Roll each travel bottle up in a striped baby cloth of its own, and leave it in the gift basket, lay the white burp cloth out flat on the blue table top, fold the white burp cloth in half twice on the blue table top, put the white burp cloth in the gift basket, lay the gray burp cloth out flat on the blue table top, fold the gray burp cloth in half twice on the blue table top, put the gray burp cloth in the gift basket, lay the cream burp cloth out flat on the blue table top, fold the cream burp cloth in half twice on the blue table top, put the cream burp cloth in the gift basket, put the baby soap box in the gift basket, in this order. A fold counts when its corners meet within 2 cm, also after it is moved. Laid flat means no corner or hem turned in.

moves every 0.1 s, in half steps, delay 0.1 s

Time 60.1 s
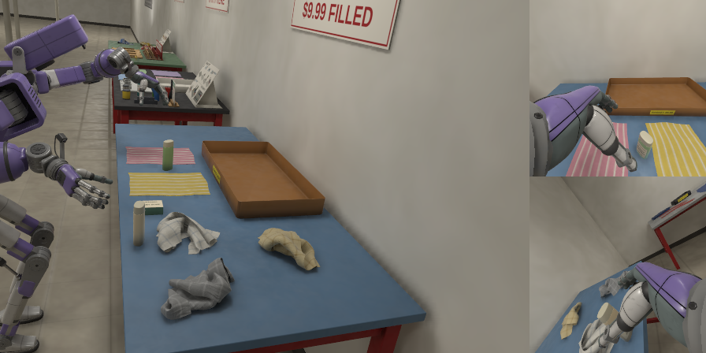C521 R407627518592531524525500403096t515491624i521602625m504603625r488603622e287621507 L396602683538582457424501435096t515509624i521398625m504397625r488397622e307590736

R502514496502502496500t500501500m500499500r500499500e498534514 L496530505483490484500m500502500r500501500
R503516497502504494500m500499500e500536515 L496534505483490484500m500501500
R503516499i500499500m500498500r500498500e500532515 L497534503481488484500t500499500i500501500m500501500r500501500
R503516499500504496500r500499500 L497534503481488484500m500501500
R503516499500504496500t500502500i500498500m500498500r500498500 L497536501483490484500t500498500i500502500m500502500r500502500
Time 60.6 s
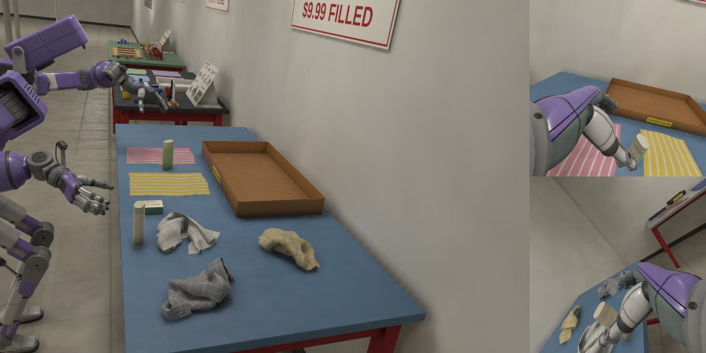C521 R408631517594528522523500403094t515492624i521601625m504601625r488602622e287630511 L396609684552569450430500428094t515508624i521399625m504398625r488398622e299600739

R503516497502504494500 L498540499483490482500
R503514497502502496500t500502500i500498500m500498500r500498500e500530517 L501540498483490482500t500498500i500502500m500502500r500502500
R503514499502504496500e501532520 L502542496482492480500
R503516499500504496500t500502500i500498500m500498500r500498500 L502546496482492480500t500498500i500502500m500502500r500502500
R504516500500504496500 L502548496483494478500m500502500
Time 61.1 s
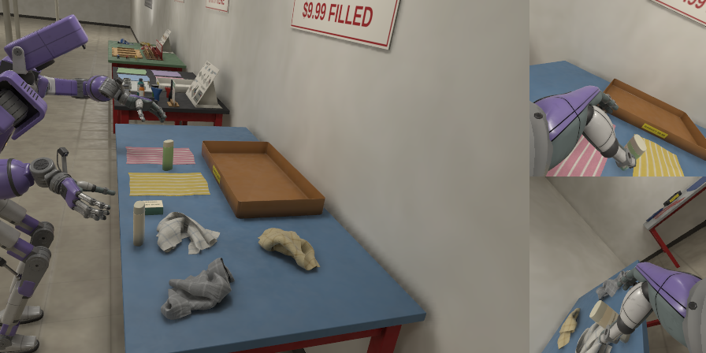C521 R409635516596523518519500402088t515495624i521598625m504599625r488599622e287637515 L396620683568549445437500422088t516505624i521402625m504401625r488401622e294613739

R505516498502504496500t500502500i500498500m500498500r500498500e502532520 L503550493485494479500t499498500i500502500m500503500r500503500
R504516500502502496500 L506550491485494479500m500502500r500502500
R507518499500502496500t499502500i500498500m500497500r500497500 L508556490485494479500t500497500i500502500m500503500r500503500
R508520497500504496500 L510558487485494479500m500502500
R512520498502504496500t500503500i500497500m500497500r500498500e510534528 L513560484484494481500t500497500i500503500m500503500r500503500e487588454
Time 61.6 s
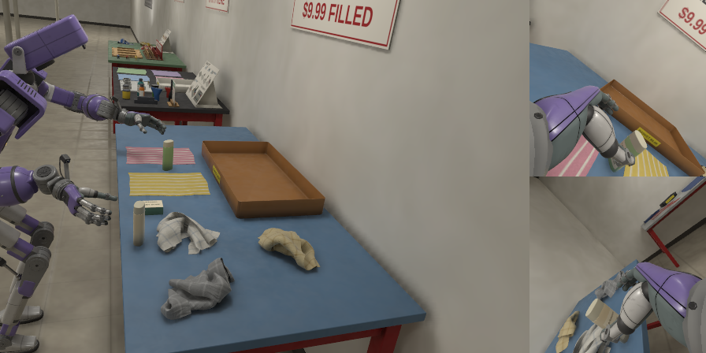C521 R410639516597520516516499401082t515498624i521595625m504596625r488596622e288644520 L398632681577529443441500419082t515502624i521405625m504405625r488404621e289631734

R518524499t500505501m500499500r500498500e516530524 L520556478489496485500t500494500i500503500e492592441
R528524501501502498500t500511501i500494501m500497500r500497500e526524517 L528554473493496491500t500498500m500502500r500503500e501586434
R542522504t500504500i500498500m500499500e540516508 L541538469e521558442
R551516508t500507500i500496500m500497500r500498500e550514505 L546526467t500500501i500501500m500502500e539532453
R553512508t500496500i500501500e552510504 L547518469e541518463
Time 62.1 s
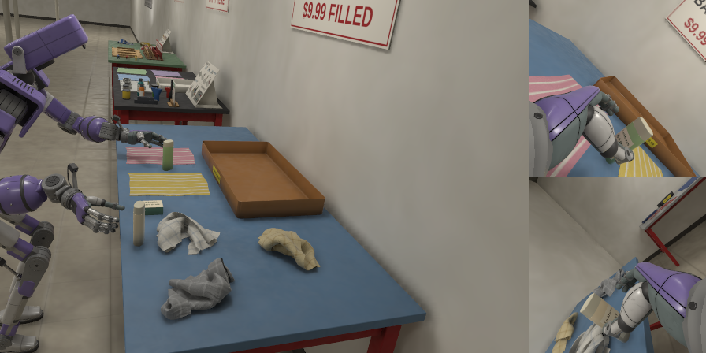C521 R418644516597518514515500401070t515506625i521590626m504593625r488592622e297651524 L405644674581518444443500418075t515498624i521408625m504408625r488408621e292648719

R547510506t500496500e546508504 L542512472t500499500i500501500e539510468
R535508505e535504504 L532506479
R524504503e525502502 L521504485
R512502503 L509502493
L503500497
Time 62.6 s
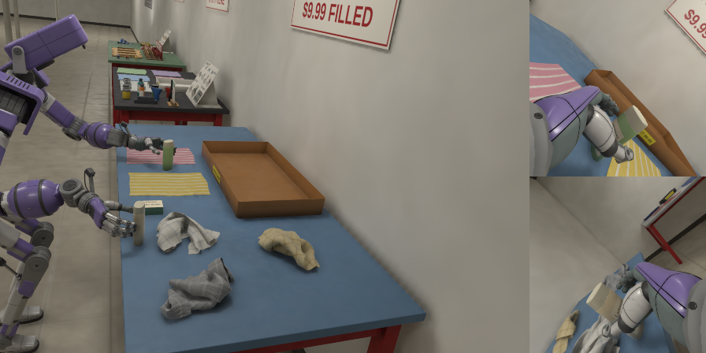C521 R428647518597518514515500401073t515503625i521591626m504591625r488592622e305652525 L414647668581518444443500418073t515497624i521409625m504409625r488408621e299650713

R500500500
hold
Rt500501500i500499500m500499500r500498500 Lt500499500i500501500r500502500
R502500501t500503500 L502500501t500494500i500504500m500502500
R504500500t500507500i500497500m500498500r500496500 L503502499t500497500i500503500r500502500
R506502500t500503500i500497500m500496500 L506502496t500497500r500504500
R508502501t500504500i500497500m500495500r500495500 L507502494t500493500i500505500m500503500r500507500
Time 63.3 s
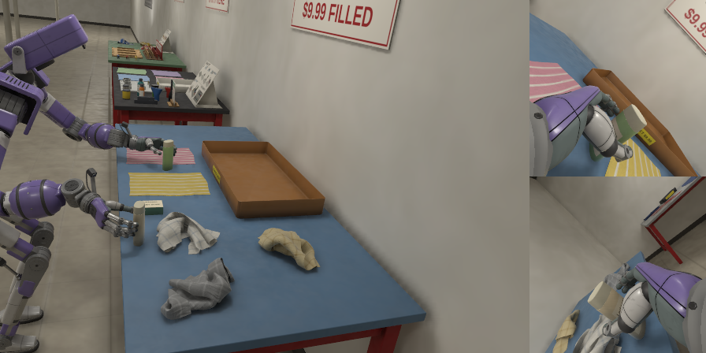C521 R429647518597518514514500401065t515508625i521588626m504588625r488588621e306652525 L415647668581518444443500418067t515493624i521412625m504411625r488411621e300650713

Rt500503500i500496500m500495500r500495500 L506500496t500495500i500506500m500505500r500504500
R504500502m500496500 Lt500497500m500505500r500503500
Ri500496500 Li500501500m499500500
Rt500502500i500499500m500499500 Lt500494500i500503500m500501500
Rt500507500i500497500m500498500r500496500 Lt500499500m500502500r500502500
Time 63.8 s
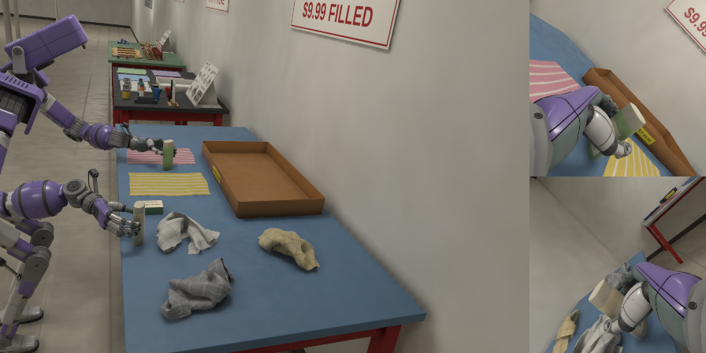C521 R429647518597518514515500401057t515511625i521584626m504583625r488583621e307652525 L416647667581518444443500418056t515487624i521418625m504415625r488416621e300650712

Rt500503500i500496500m500496500 Lt500497500i500504500m500505500r500505500
Rt500502500i500496500m500496500 Lm500505500
Rt500502500i500499500m500499500 Lt499500500i501500500m500500501
Rt500508499i500496500m500498500 Lt500495500i500503500m500501500
Rt501514498i500493499m500497499 Lt500489499i500506500m500502500
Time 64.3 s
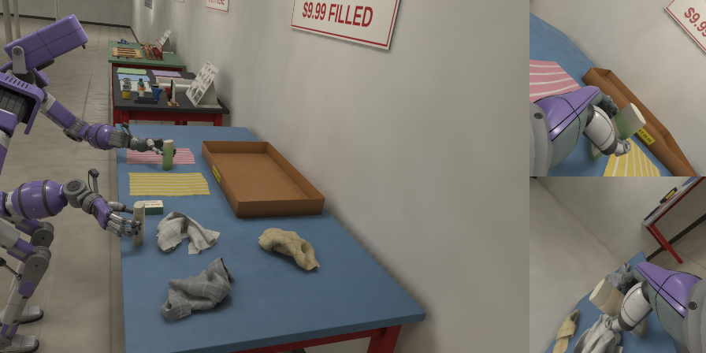C521 R429647518597518514515500401048t515517625i521579626m504579625r488580622e307652525 L416647667581518444443500418049t515484624i521421625m504419626r488421621e300650712

Rt501514498i500493499m500496499r499495500 Lt501485498i500509499m500504499r499504500
Rt501514498i500492499m500494499r499494500 Lt501487498
Ri500492499m500494499r500498500 Lt501486498i500511499m500505499r500502500
Rr501498500 Lr501502500
Lm500503500
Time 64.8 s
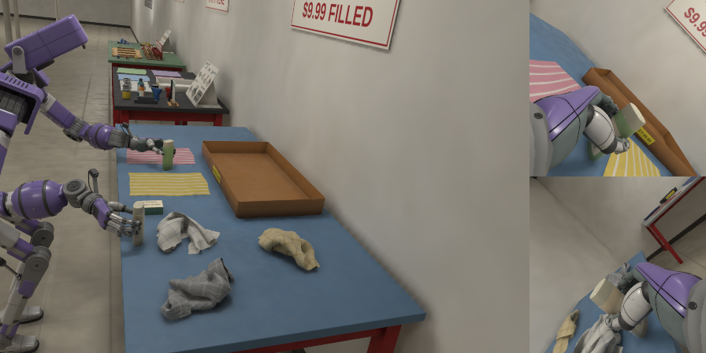C521 R429647518597518514515500401044t516518624i521577625m504578625r488577622e307652525 L416647667581518444443500418044t515482624i521423626m504422625r488422622e300650712

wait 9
Rt499514497
hold
hold
R500490500499498502500 L500490500
R499478502498496504500 L499478502502502501500
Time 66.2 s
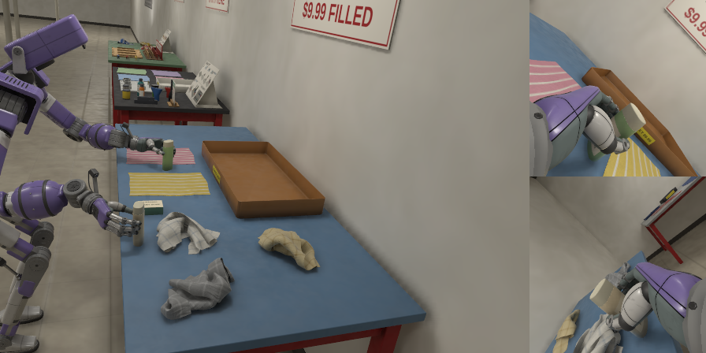C521 R429647518597519515515500401044t515518624i521577625m504578625r488578622e307652525 L416646667581518444443500418044t515482624i521423626m504422625r488422622e300650712

R498462506500494506500 L498460504505502504500
R495454507499492508500e504456458 L497452503506504507500e518462531
R495446513497488512500e505442450 L496448505507506509500e520452536
R494448519495486517500e505436450 L493454508508506512500e515448536
R493456523494482519500e505436457 L489464511511508515500
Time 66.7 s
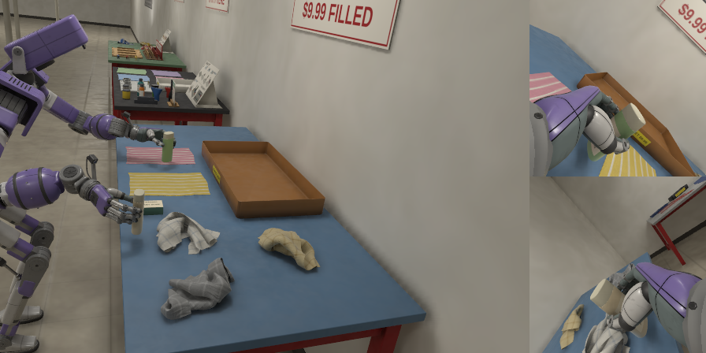C521 R428635521593528522523500403044t514518624i521577625m504578625r488578622e308640514 L414635668577526442440500420044t515482624i521423626m504422625r488422622e304640720

R493470527492480519500e502444464 L490478513513508516500
R493478527492480519500e503450471 L490486513514508514500
R494480530491480518500e506452474 L490488513512508513500
R496482531491480518500 L490488515512508513500
R496486531491480518500 L490490515514508514500
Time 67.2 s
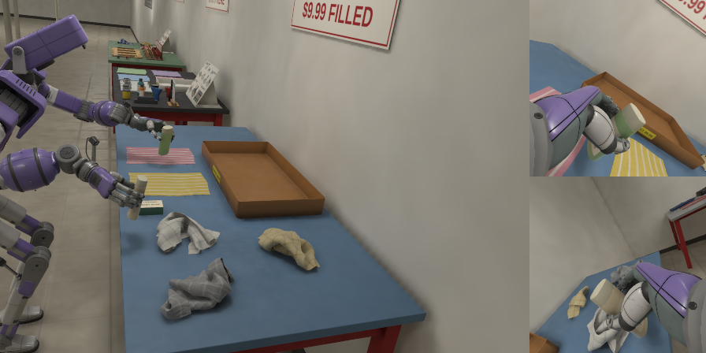C521 R426630529582545536541498409044t514518624i521577625m504578625r488578622e309626507 L411632672569543441435501424044t515482624i521423626m504422625r488422622e305629727

R497486533491478516500t501514498r500498499 L488490514514508514500
R496486535490478515500 L488490514514508514500
R496486535490480515500 L488492514514506514500
R496488535490480515500 L490492515514506514500
R498490536490478515500 L490494513514508514500
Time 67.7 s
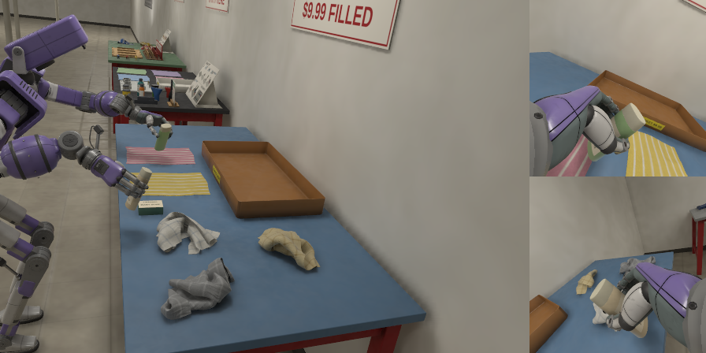C521 R425627539566560545558497418044t515518624i521577625m504578625r488578621e313618504 L408630676559558443430501429044t515482624i521423626m504422626r488422622e305620732

R498490538490478515500 L490494515514508514500
R499490540488478514500 L490494515514506514500
R499490540488478514500 L490494515514506514500
R499492540488478514500 L490494515514508512500
R499492540488480514500 L488494514514508512500
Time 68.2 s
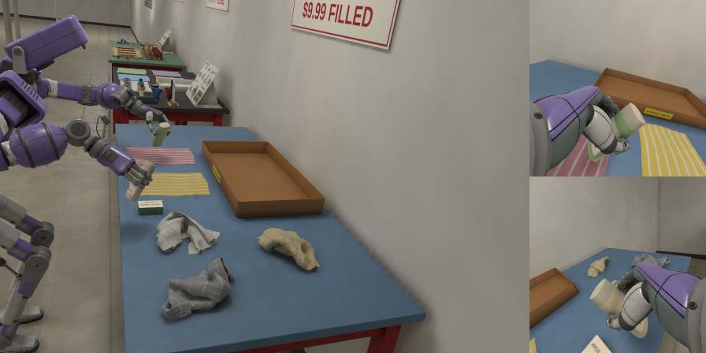C521 R424625551546574549575498434044t515518624i521577625m504578625r488578621e321611503 L404629680546573449425501434044t515482624i521423626m504422626r488422622e305613734

R497494544486480514500 L488496514516506513500e502472505
R497494544487480512500 L490496515516506513500e502470505
R498494547487478512500 L490496515514508512500
R498496549487478512500 L490496515514508514500
R497496550485478511500 L490498513516508515500
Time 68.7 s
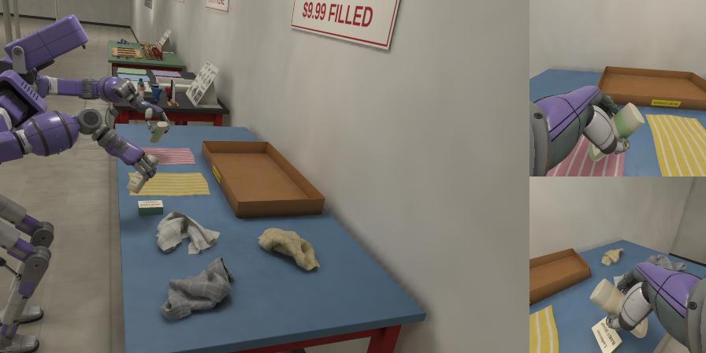C521 R422624562529583547585500447044t515518624i521577625m504578625r488578621e330602505 L401629684534583456421500439044t515482624i521423626m504422626r488422622e306606735

R497498550485480511500 L491496511516508513500
R495500554483478510500 L491500511517508511500
R494504556484478508500 L491502511515508510500
R496506557484480507500 L490506513515506510500
R496510557483480506500 L490508513517506511500
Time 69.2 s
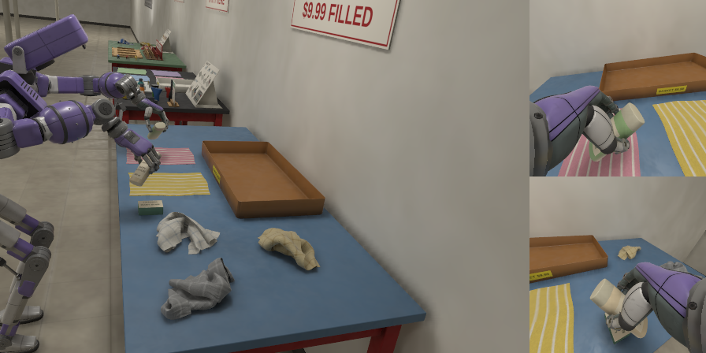C521 R421625576514591538594500465044t515518624i521577625m504578625r488578621e342592509 L398630688522592467417500444044t515482624i521423626m504422626r488422622e308602735

R496516559483478506500 L491514511517508511500
R496518559483478504500 L492516510517508511500
R495520561483478504500e546472536 L492518510517508511500
R495524561481478503500 L492518510518508509500
R493528560482478501500 L492522510516508509500e503492499
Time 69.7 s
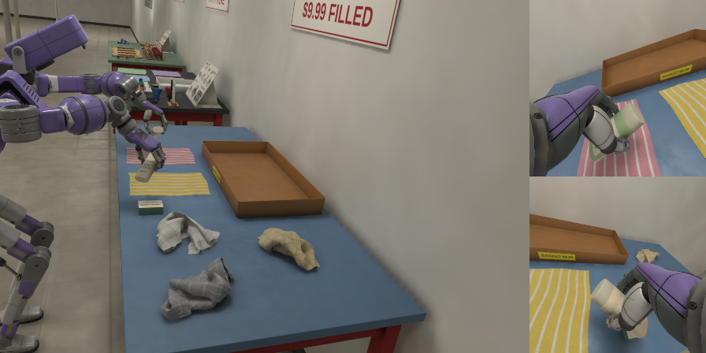C521 R419631591503597524599500484044t515518624i521577625m504578625r488578621e354583518 L396635691511597480413500450044t515482624i521423626m504422626r488422622e309601734

R493528560482480501500 L492524510516508509500
R494530562482478501500 L492524510516508509500
R495530561483478500500 L492526510516508509500
R495532561483478500500e542486556 L493528508517508507500
R494534562483478500500e542492560 L493528508517508507500
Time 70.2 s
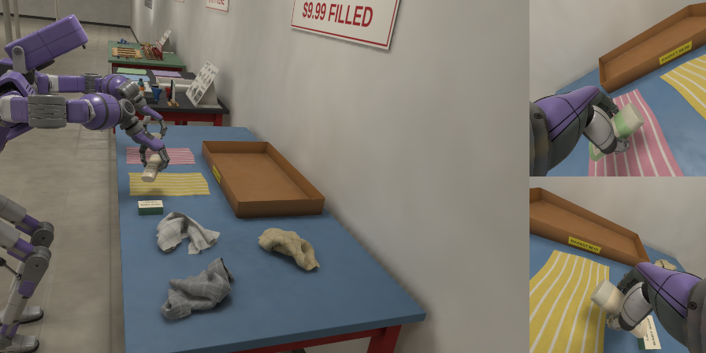C521 R418639606500600508600500504044t515518624i521577625m504578625r488578621e366577532 L393642694503600494410500457044t515482624i521423626m504422626r488422622e310600733

R492536562482478497500 L493528508517508507500
R494536558482480497500 L494528509517508507500
R494536558482480497500 L493530506515508506500
R494536558484478498500 L493530506515508506500
R493532553486480497500 L495528507513506505500
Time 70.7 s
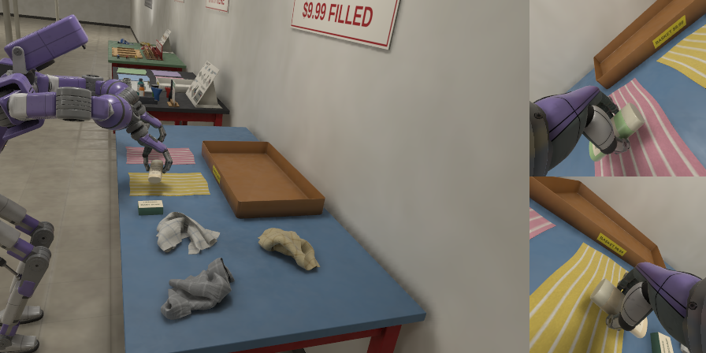C521 R416649622502600491597500523044t515518624i521577625m504578625r488578621e375575550 L391649697497600509407500464044t515482624i521423626m504422626r488422622e311602732

R495526545486484497500 L496524505513506505500
R495522535490488498500 L497516503509504504500
R497516524493490497500 L497512501506504502500
R499508513 L497506501504502502500
hold
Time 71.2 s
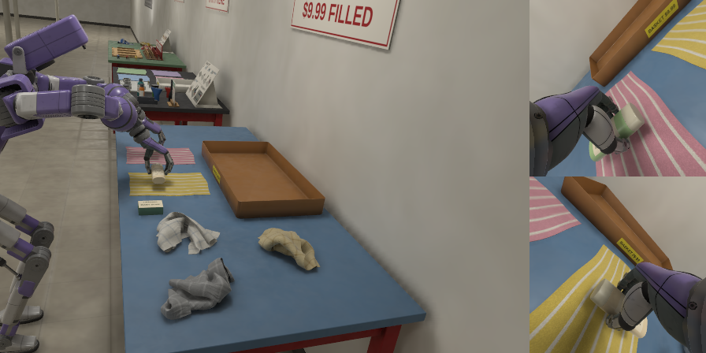C521 R415654630506598483594500533044t515518624i521577625m504578625r488578621e379576561 L391654698494598516406500467044t515482624i521423626m504422626r488422622e312604732

R500498500
hold
hold
R500502500e502514494 L500500500
R500504500e503520493 L500504500
R501508498e502516494 L500508500
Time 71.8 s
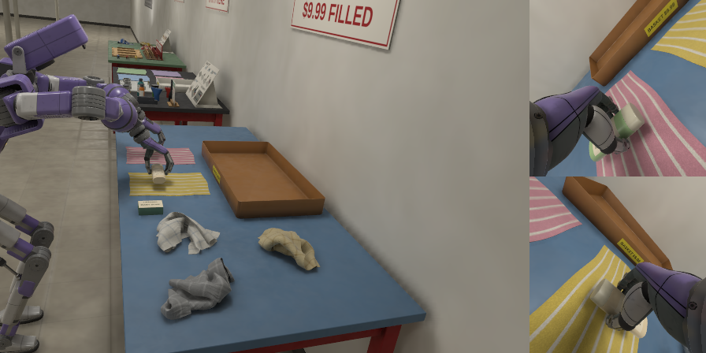C521 R415655630506598483594500533044t515518624i521577625m504578625r488578621e379578560 L391654698494598517406500467044t515482624i521423626m504422626r488422622e312604731

R500510500e502516494 L500510500
R500510500 L500510500
R500512500 L500512500
R500512500 L500512500
R498512499 L500512500t502486497i499509498r500503499
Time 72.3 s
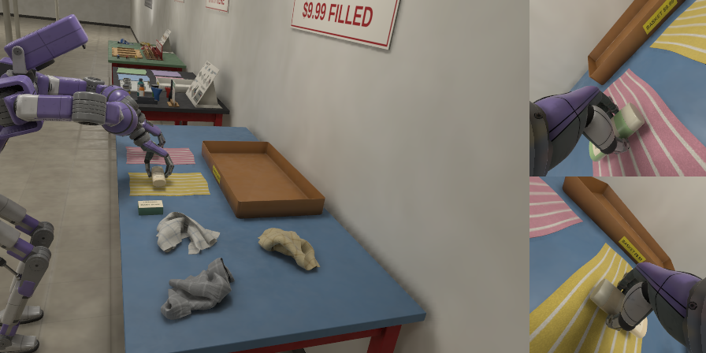C521 R415658630506598483594500533044t515518624i521577625m504578625r488578621e380581560 L391658698494598517406500467044t515482624i521423626m504422626r488422622e312605731

R498510499 L500512500
R500510500 L500510500
R500510500 L500510500e499496502
R500510500 L500510500
R500510500 L500508500
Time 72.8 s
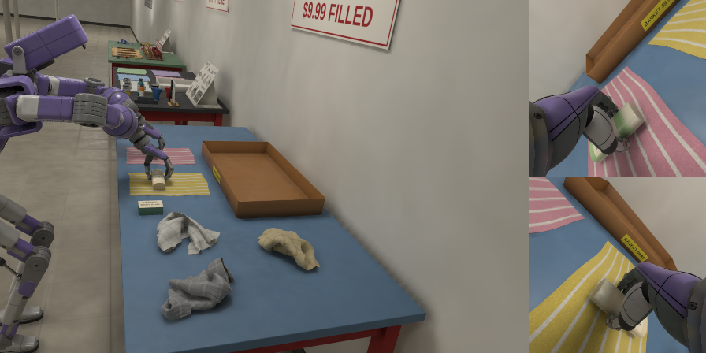C521 R415661629506598484594500533044t515518624i521577625m504578625r488578621e380583560 L391660698494598517406500467044t516482624i521423625m504422626r488423621e312605731

R500506500 L501508498
R500504500 Lt499486498i499510499
hold
hold
hold
hold
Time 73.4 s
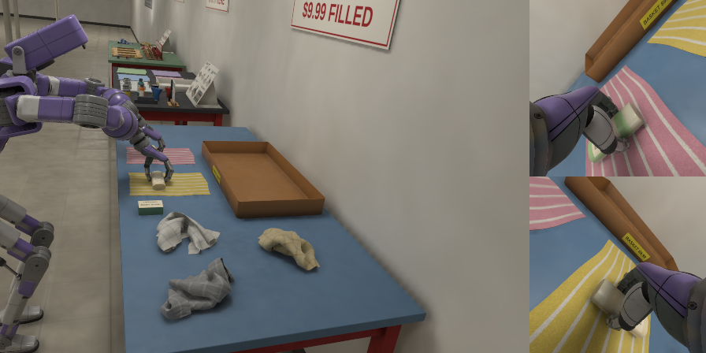C521 R415662630506598483594500533045t515518624i521578625m504578625r488577621e380583560 L391661698494598517406500467045t515482624i520423626m504422626r488423621e313606731

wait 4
Rt500509499i500496500m500497500r500499500 Lt499492499i500506499m500501500r500501500
Rt500501500i500499500m500499500r500499500 Lt500499500i500501500m500501500r500501500
Rt500499500i500501500m500501500r500501500 Lt500501500i500499500m500499500r500499500
Rt500499500i500501500m500502500r500502500 Lt500501500i500498500m500498500r500498500
Rt500501500m500501500r500501500 Li500499500m500499500r500499500
Rt500500499i500501500m500501500r500501500 Li500499500m500499500r500499500
Rt500495500i500505500m500504500r500505500 Lt500505500i500495500m500495500r500495500
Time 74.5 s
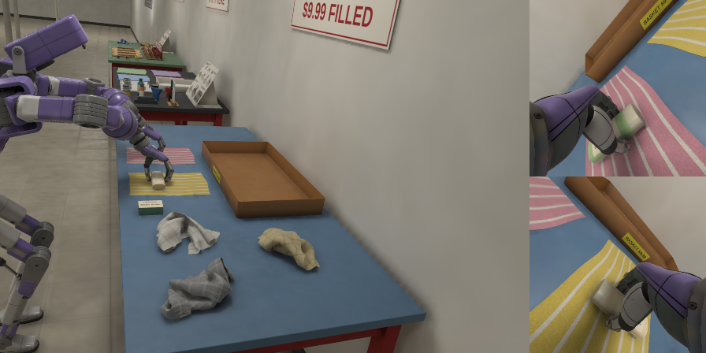C521 R415662630506598483594500533049t515516624i521579626m504580625r488579621e380583560 L391661698494598517406500467049t516484625i520421626m504420626r488422621e313606731

Rt500493500r500504500 Lt500506500i500496500m500497500
Rt500495500i500502500 Li501498500
Rm499500500 Lt500501500
Rt500497500i500503500m500503500r500504500 Lt500504500i501497500m500496500r500496500
R500498500t500497500 L497498501
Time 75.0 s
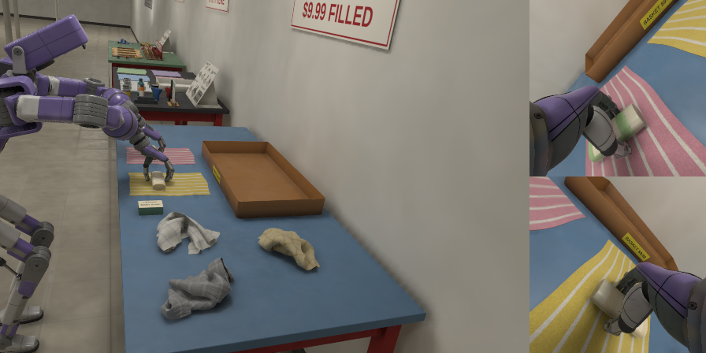C521 R415662630506598483594500533061t515509624i521585626m504585625r488585621e380583560 L391661698494598517406500467061t515491625i521415626m504415626r488415621e313606731

R498488499 L497486501i500497500
R498468499 L497464501
R496452498 L495448502t500499500i499500500m500501500
R496442500 L490448504
R494438500t500504500i500496500m500497500r500497500 L484456508498502499500t500496500i500503500m500504500r500503500
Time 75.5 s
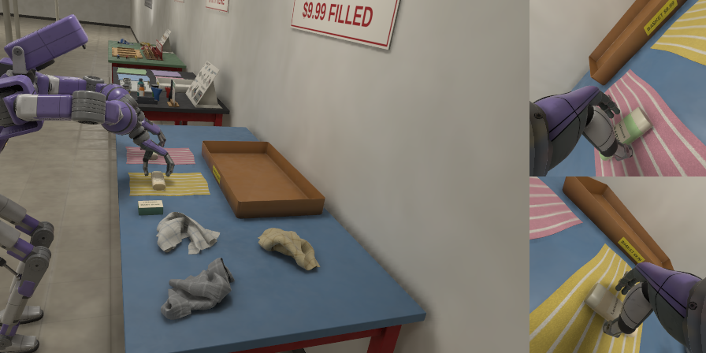C521 R415651629506598484594500533064t515508624i521586626m504586625r488586621e379578558 L389651698494598517406500467063t515492625i520414626m504414626r488414621e311602732

R491438501501498503500t500505500i500499500m500499500 L474472515496506500500t500497500i500501500m500501500
R487438501505496504500t500502500m500499500r500499500e487478478 L465480522492512499500t499500500m500501500r500501500
R482444501507494503500t500504500i500496500m500495500r500496500e487484473 L454488529488516497500t500496500i500504500m500504500r500504500
R481448503507492503500t500505500r500495500e486482475 L447490535486520498500t500496500m500505500r500505500
R481454503507492503500i500496500m500495500r500495500e487486478 L446494538484522498500i500504500m500505500r500505500
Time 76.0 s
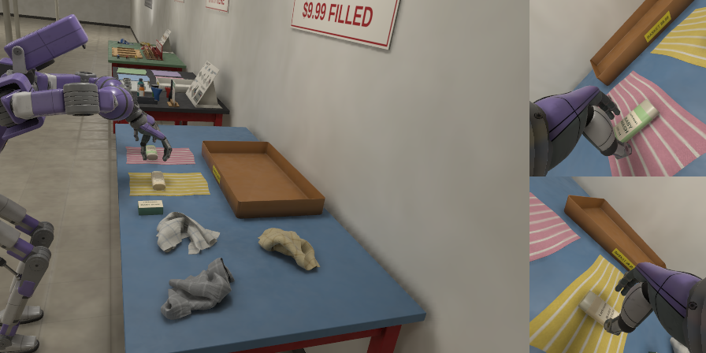C521 R411637630504599488593500537053t515514624i521581626m504581625r488581621e375572553 L379647704497600509402499478054t515488625i521418626m504419626r488419621e296600740

R481462503507492503500t500504500i500495500m500495500r500495500 L449496535484522498500t500496500i500505500m500505500r500505500
R484470502507492503500t500501500i500499500m500499500 L455498531486520498500t500496500i500505500
R486476503507494503500t500505500i500497500m500498500 L463498526488516497500t500496500i500504500m500503500
R488484502505496504500t500502500i500497500m500498500r500499500 L473498519492510499500
R493490501t500503500 L481500514494506500500t499500500
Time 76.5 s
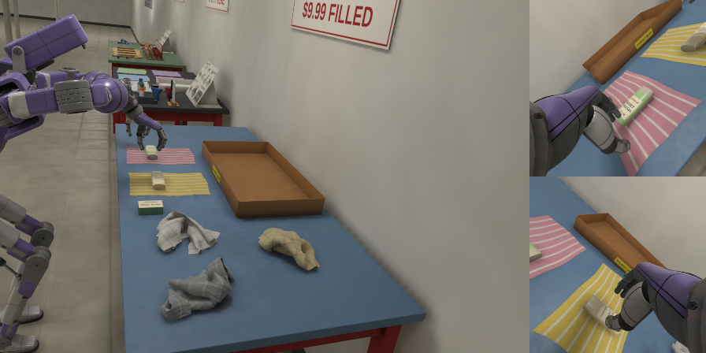C521 R407630631502600495591500543043t515519624i521577626m504576625r488576621e373570548 L369646711500600498400500494043t515483625i521424626m504425626r488424621e277599745

Rt499500500 Lt500499500
Lt500499500
Rt500499500 L500500500
R500500500
hold
R502498496
R506494490503502499500
R513488479503506499500
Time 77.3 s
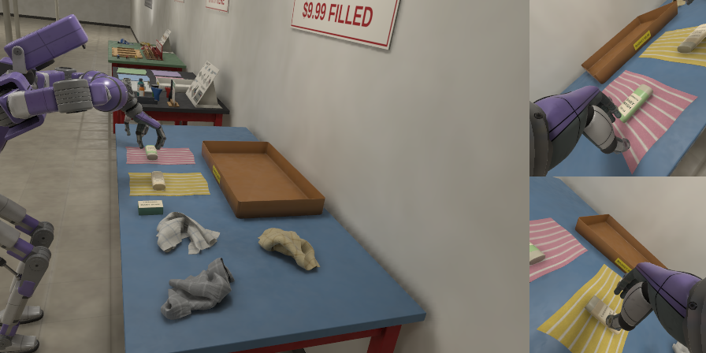C521 R407629630502600495591501542042t515518624i521575626m504575625r488576621e372570547 L368646712500600497400500495042t515482625i521424626m504425626r488424621e275599745

R517482470503510499500e486490477
R518478460505514498500e479486472
R519474454507516499500e476490464
R522470446507518499500e472490458
R524464436510522497500e465490453
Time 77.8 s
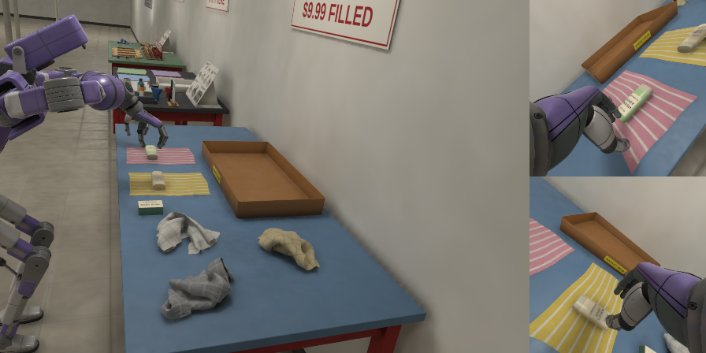C521 R412622619503600500595497530042t515518624i521575626m504575625r488576621e367567539 L368646712500600497400500495042t515482625i521424626m504425626r488424621e275599745

R522464431513524499500e461496447
R519464428517524500500e456502443
R515464426519524501500e452508442
R509466426523526503500e450514443
R504468426527526502500e448526442
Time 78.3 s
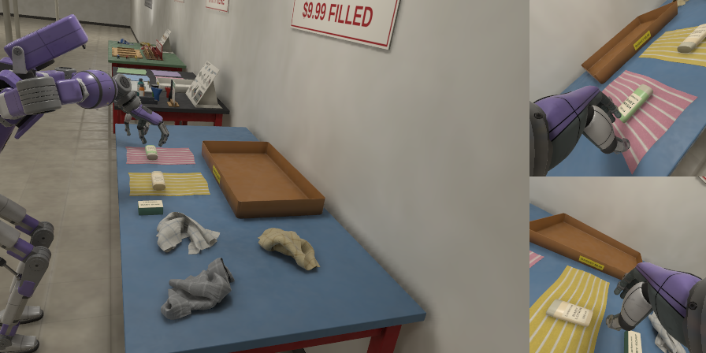C521 R416613601504599516600495508042t515518624i521575626m504575625r488576621e355569524 L368646712500600497400500495042t515482625i521424626m504425626r488424621e275599745

R500474431531524504500e448538442
R495480442535522505500e453548451
R493484454538520507500e456560454
R490488466542516508500e460572460
R489496478544512509500e470582473
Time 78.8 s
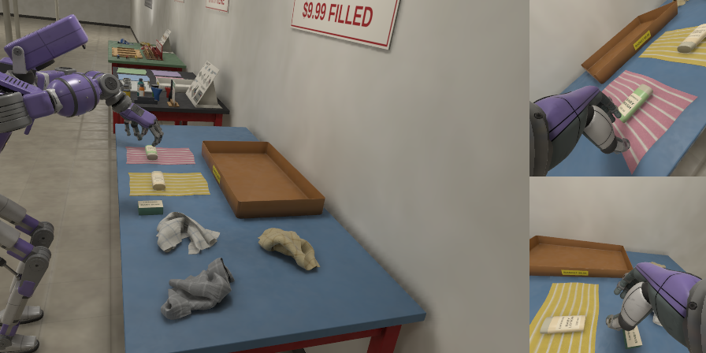C521 R415608589505590543599500489042t515518624i521575626m504575625r488576621e342583510 L368646712500600497400500495042t515482625i521424626m504425626r488424621e275599745

R488504493543508511500e482588482
R488514508536502512500e493590495 Le500504500
R489524521528498511500e507588509 Le502494501
R491532537521492511500e520586521
R489544549514488512500e531580534
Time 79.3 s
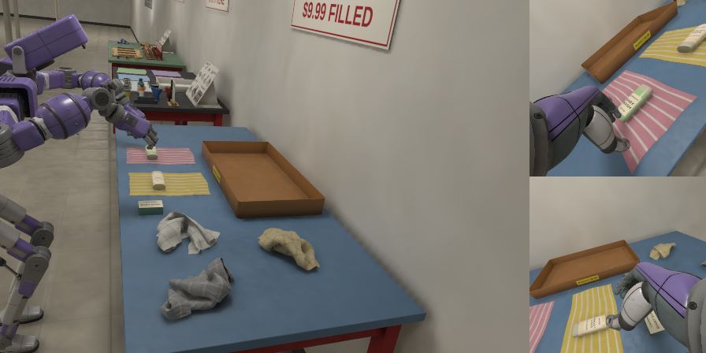C521 R412610591499571570598514488042t515518624i521575626m504575625r488576621e342607510 L368646712500600497400500495042t515482625i521424626m504425626r488424621e275598745

R487544564506484511500e541570543
R485546578499480508500e550562553
R481538589494476504500e557548562
R475530598489472500500e561536568
R469522602486470497500e562524575
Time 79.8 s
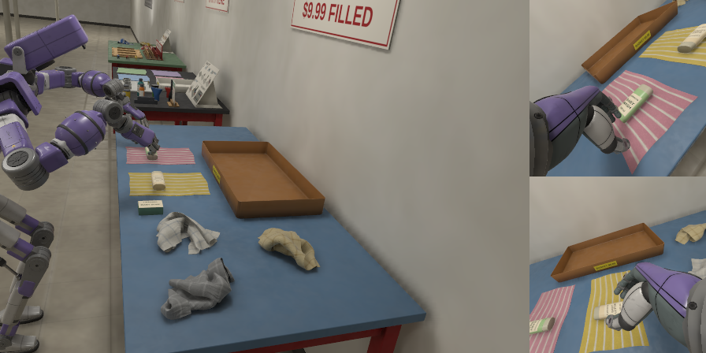C521 R407621611480570569597522506042t515518624i521575626m504575625r488576621e355622525 L368646712500600497400500495042t515482625i521424626m504425626r488424621e275599745

R464512604485468494500e562510577
R459506600482468491500e560496576
R457500595479468487500e559484578
R456496588478470485500e555476578
R457494580477472482500e548468573
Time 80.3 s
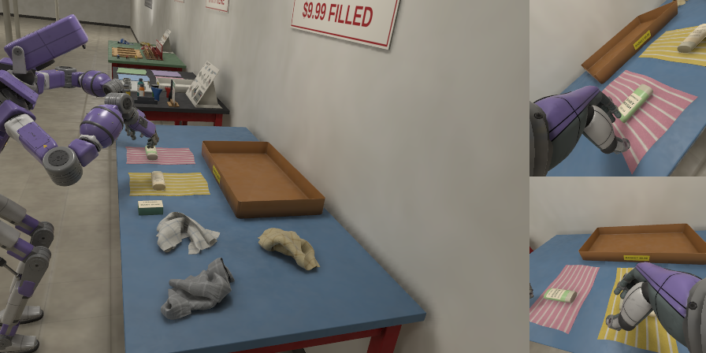C521 R395624638469583546593516532042t515518624i521575626m504575625r488576621e371620545 L368646712500600497400500495042t515482625i521424626m504425626r488424621e275598745

R458494571476474479500e542462571
R463494560477476478500e535458568
R466492553477478478500e530456564
R470492542479482478500e523456555
R474494533480484479500e517458548
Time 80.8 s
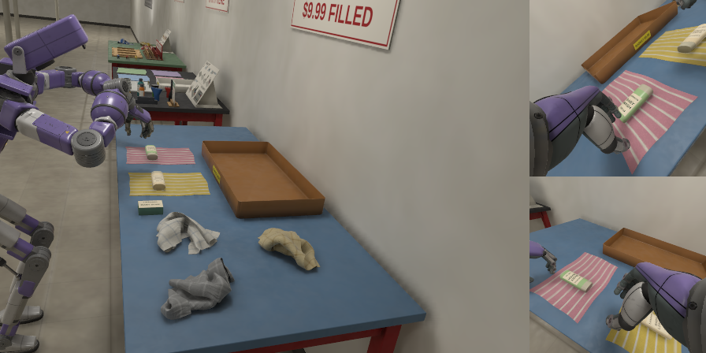C521 R387623652479595523587508548042t515518624i521575626m504575625r488576621e380609563 L368646712500600497400500495042t515482625i521424626m504425626r488424621e275598745

R478494528480486479500e514460540
R482496523484488481500e510464534
R487496516487490484500e506470528
R491496511488494487500e505476524
R494496510491496490500e504480517
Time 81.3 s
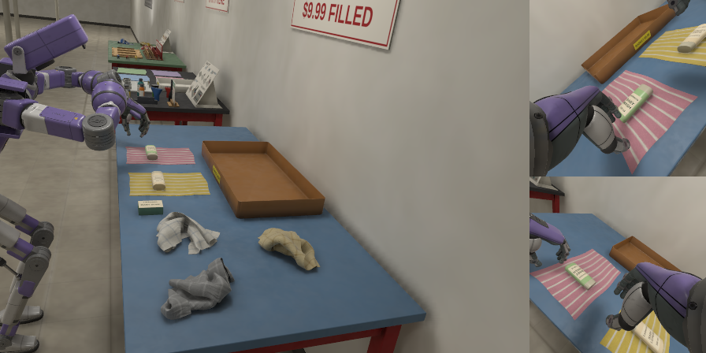C521 R382622658494600506582501557042t515518624i521575626m504575625r488576621e383600572 L368646712500600497400500495042t515482625i521424626m504425626r488424621e275598745

R496498505496498494500
R497498503499498497500
hold
hold
hold
